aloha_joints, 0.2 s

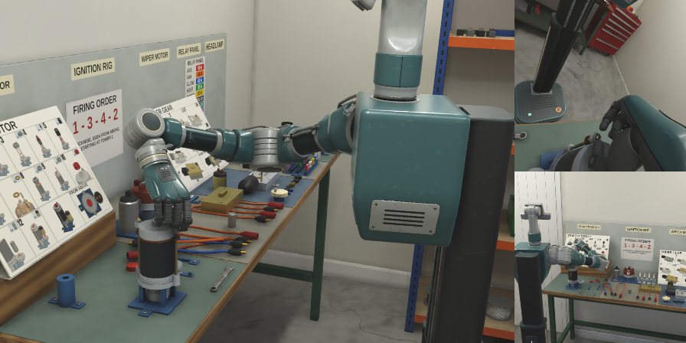R joints 58 42 -52 93 105 -104 -83, 459 -132 177, 0 0 -100, -69 72 0, 7, tips 17 31 107, 18 62 108, 7 43 73, -10 40 66, -22 39 59. Torso joints 785. Base. Camera 158 1017 656, 11 -95 -28, -99 -13 4
[1.014, 0.732, -0.910, 1.624, 1.834, -1.822, -1.455, 0.07, 0.017, 0.031, 0.107, 0.018, 0.062, 0.108, 0.007, 0.043, 0.073, -0.010, 0.040, 0.066, -0.022, 0.039, 0.059, 0.785, 0.000, 0.000, 0.000]

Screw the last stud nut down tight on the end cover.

[1.013, 0.733, -0.910, 1.627, 1.829, -1.815, -1.443, 0.07, 0.018, 0.031, 0.107, 0.018, 0.062, 0.108, 0.007, 0.043, 0.073, -0.010, 0.040, 0.065, -0.021, 0.040, 0.059, 0.785, 0.000, 0.000, 0.000]
